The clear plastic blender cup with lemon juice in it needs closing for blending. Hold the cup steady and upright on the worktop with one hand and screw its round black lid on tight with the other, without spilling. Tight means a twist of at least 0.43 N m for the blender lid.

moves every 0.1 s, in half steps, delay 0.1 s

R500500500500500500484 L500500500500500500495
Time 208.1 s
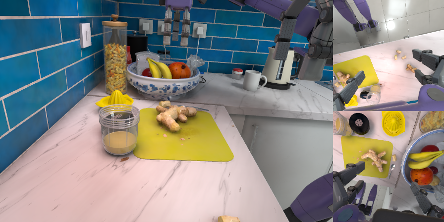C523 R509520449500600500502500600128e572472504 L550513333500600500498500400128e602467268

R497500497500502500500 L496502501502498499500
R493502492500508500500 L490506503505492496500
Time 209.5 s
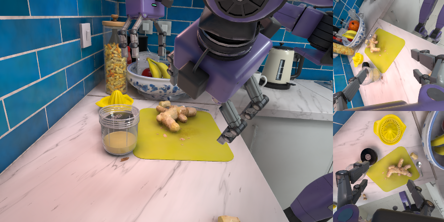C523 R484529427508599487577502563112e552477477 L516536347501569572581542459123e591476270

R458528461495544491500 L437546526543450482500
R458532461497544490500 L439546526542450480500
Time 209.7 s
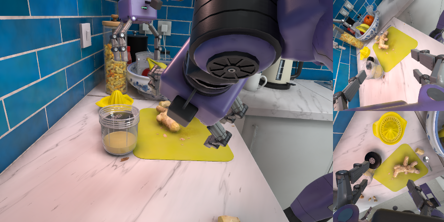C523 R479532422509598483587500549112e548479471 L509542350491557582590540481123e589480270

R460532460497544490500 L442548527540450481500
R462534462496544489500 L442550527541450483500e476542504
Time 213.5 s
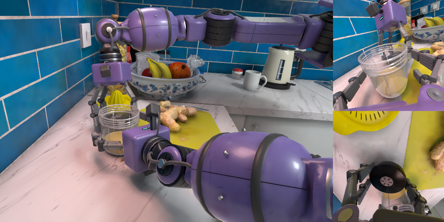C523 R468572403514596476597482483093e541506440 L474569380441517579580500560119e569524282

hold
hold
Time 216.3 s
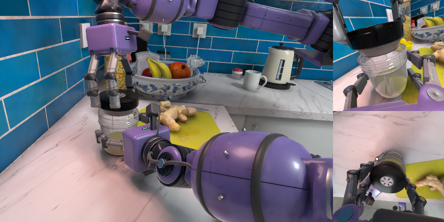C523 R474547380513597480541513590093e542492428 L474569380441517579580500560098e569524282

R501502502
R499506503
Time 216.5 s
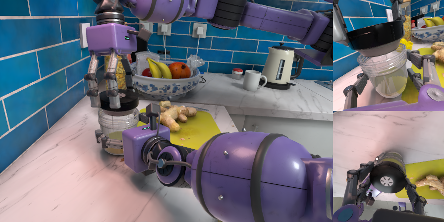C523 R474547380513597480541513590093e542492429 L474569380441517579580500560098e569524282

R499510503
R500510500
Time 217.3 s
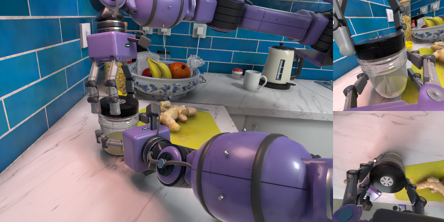C523 R474551381513597481542512590094e542494429 L474569380441517579580501560098e569525282

R499500498500500500500 L500500500500500500500
R497500499498500501500
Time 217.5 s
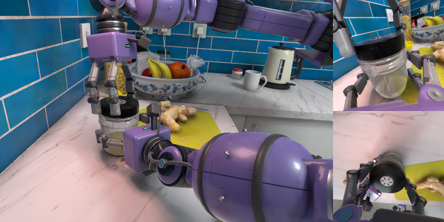C523 R474551380513597482542511590094e542494428 L474569380441517579580501560098e569525282

R498500501 L498500501
hold
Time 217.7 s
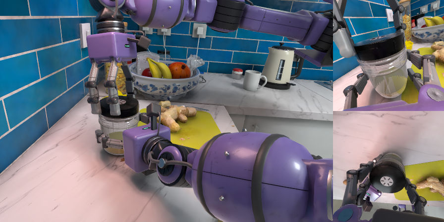C523 R474551381513597481542512590093e542494429 L474569380441518579580501560098e569524282

hold
hold
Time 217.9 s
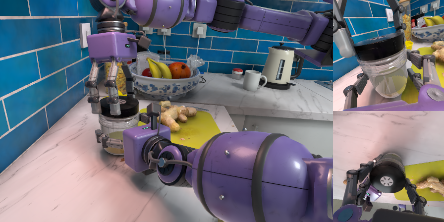C523 R474551381513597481542512590093e542494429 L474569380441518579580501560098e569524282

R499500498498498501519
hold
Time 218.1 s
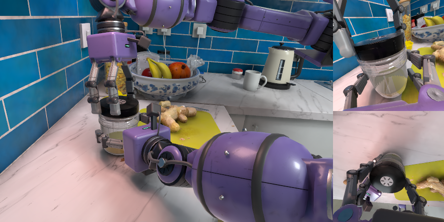C523 R474551381513597481542512590093e542494429 L474569380441518579580502560098e570525282

R499500498
hold
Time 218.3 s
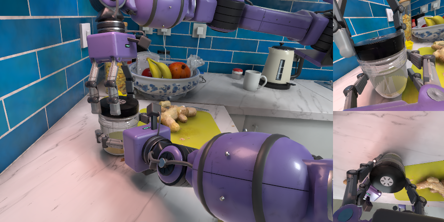C523 R474551380513597481541512590096e542494429 L474569380441517579580502560098e570525282

hold
hold
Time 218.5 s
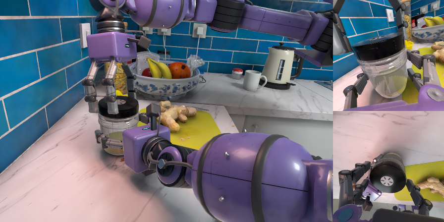C523 R474551380513597481541513590113e542494429 L474569380441517579580501560098e569525282

hold
R498500501508494506500
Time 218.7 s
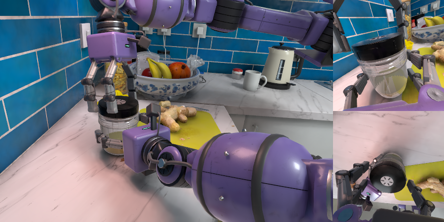C523 R474551380513597481541512591113e542494430 L474569380441517579580501560098e569524282

R497498499517486513500
R501496496523482520500
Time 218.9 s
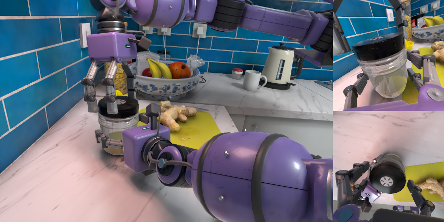C523 R474551380509599487536509593113e542493429 L474569380441517579580501560098e569524282

R499496498525482519500
R500498500517474513500
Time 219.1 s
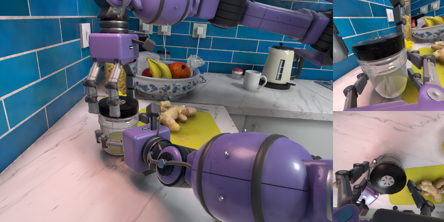C523 R474551380502600497529502596113e542490429 L474569380441517579580501560098e569525282

R500500500506466504500
R498500501500474500500
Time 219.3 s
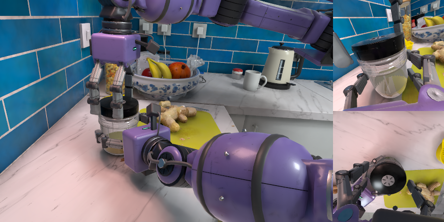C523 R474551380500600500516500599113e542490429 L474569380441517579580501560098e569525282

R498500501500490500500
hold
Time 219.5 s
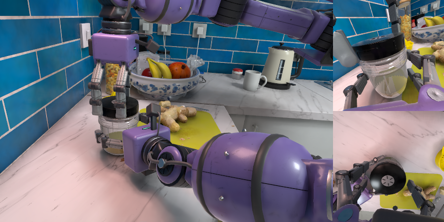C523 R474551380500600500512500599113e543490429 L474569380441517579580501560098e569525282

hold
R500500500500500500471
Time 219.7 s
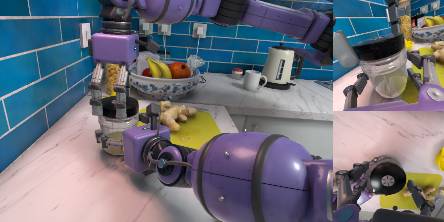C523 R474551380500600500512500599113e543490429 L474569380441517579580501560098e569525282

hold
hold
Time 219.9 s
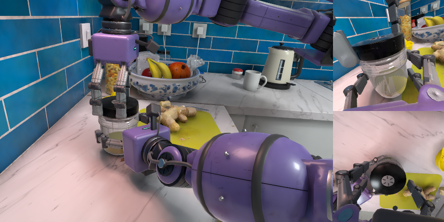C523 R474551380500600500512500599105e543490429 L474569380441517579580501560098e569525282

hold
hold
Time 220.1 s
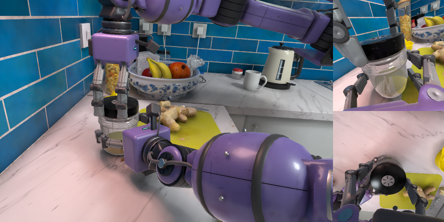C523 R474551380500600500512500599093e543490429 L474569380441517579580501560098e569525282

hold
hold
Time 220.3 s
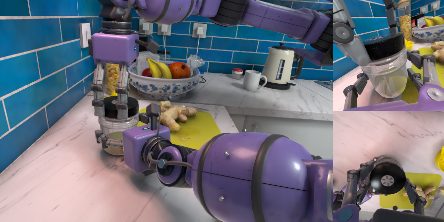C523 R474551380500600500512500599093e543490429 L474569380441517579580501560098e569525282

R499502498
R499504498
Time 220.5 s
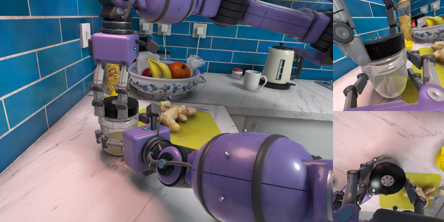C523 R474551380500600500512500599093e543490428 L474569380441517579580501560098e569525282

hold
R500502500498510501500
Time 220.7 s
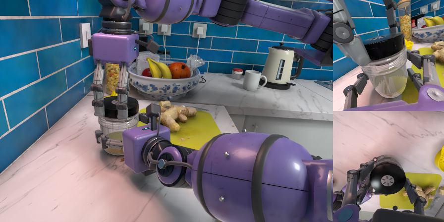C523 R474551380500600501512499599093e543490428 L474569380441517579580501560098e569525282

R500504500498532501500
R500504500500554500500
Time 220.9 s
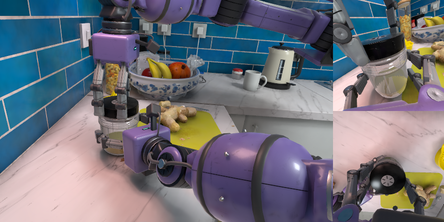C523 R474551380500600500522500597093e543490429 L474569380441517579580501560098e569524282

R501504497500574500500
R501502497500588500500
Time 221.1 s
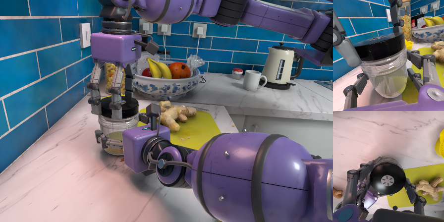C523 R474551380500600501548499588093e543490428 L474569380441517579580501560098e569524282

R501502497498592501500
R501504497498592501500
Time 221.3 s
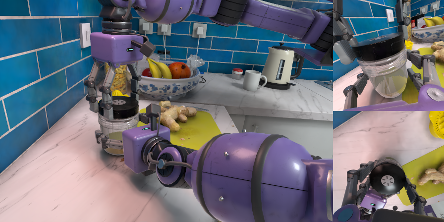C523 R474551380500600500575499566093e543489429 L474569380441517579580501560098e569524282

R499504498500592500500
R499502498500592500500
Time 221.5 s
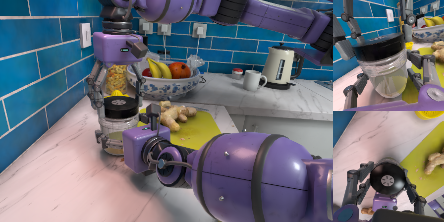C523 R474551380501600500593499537093e543489428 L474569380441517579580501560098e569524282

R499502498501592502500
R499504498501592502500
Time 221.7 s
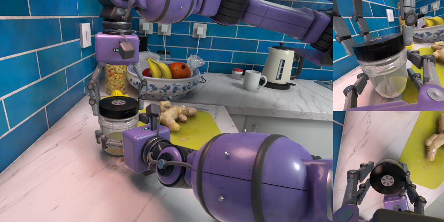C523 R474551380501600500600499503093e543489428 L474569380441517579580501560098e569524282

R499504496500592500500
R499502496500592500500
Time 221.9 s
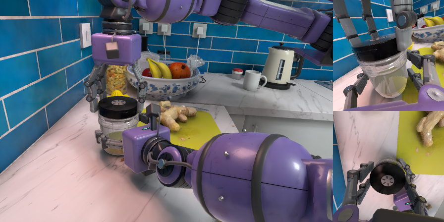C523 R474551380501600500592499461093e543489428 L474569380441517579580501560098e569524282

R499502496501592502500
R497504499501592502500
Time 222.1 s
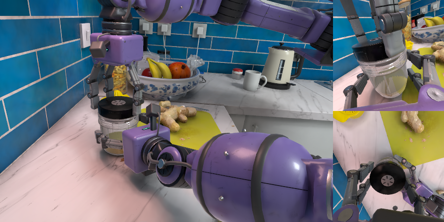C523 R474551379501600500579500438093e543489428 L474569380441517579580501560098e569524282

R497502499501592502500
R497504499501592502500
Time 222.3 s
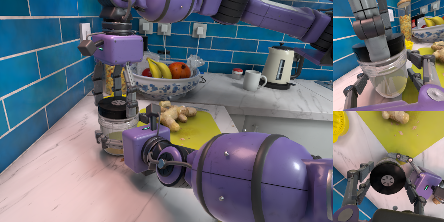C523 R474551379501600500553499415093e543488428 L474569380441517579580501560098e569524282

R497502499501592502500
R496502499500592500500
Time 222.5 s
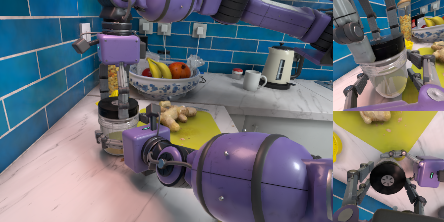C523 R474551379501600499521499402093e543488428 L474569380441517579580501560098e569524282

R496504499502592499500
R497502499503592501500
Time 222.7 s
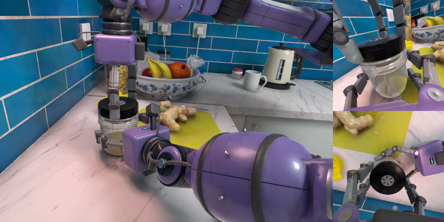C523 R474551379501600499478500403093e543488427 L474569380441517579580501560098e569524282

R498502501503592501500
R497502503502592499500 L501500502
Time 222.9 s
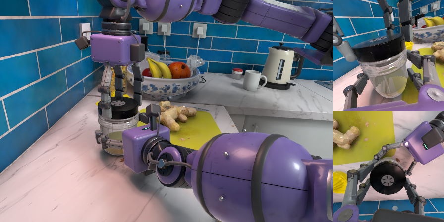C523 R474551379500600499446500416093e543487427 L474569380441517579580501560098e569524282

R497504503502592499500
R499504503502588499500
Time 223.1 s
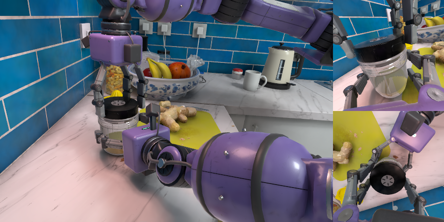C523 R474551379500600499426500433093e543487427 L474569380441517579580501560098e569524282

R499504503502582499500
R499502503502572499500
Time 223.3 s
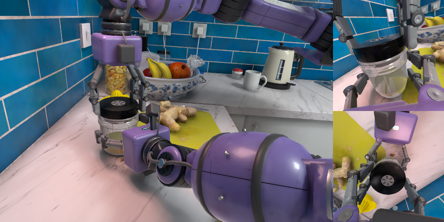C523 R474551379500600499409500458093e543487427 L474569380441517579580501560098e569524282

R499504503502560499500
R501504502502548499500
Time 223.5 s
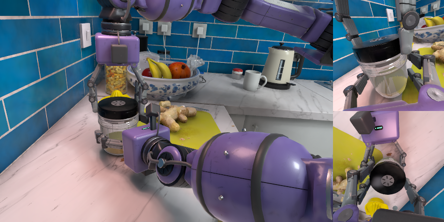C523 R474551379500600499401500484093e543486427 L474569380442517579581501559098e569524282

R501502502502540499500
R499502503501532497500
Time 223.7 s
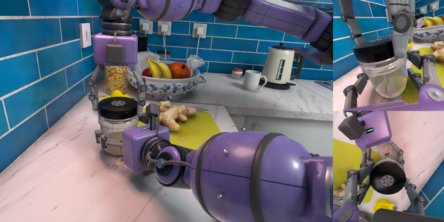C523 R474551379500600500400500496093e543486427 L474569380442517580581501559098e569523282

R498504501499526498500
R500504500500520500500
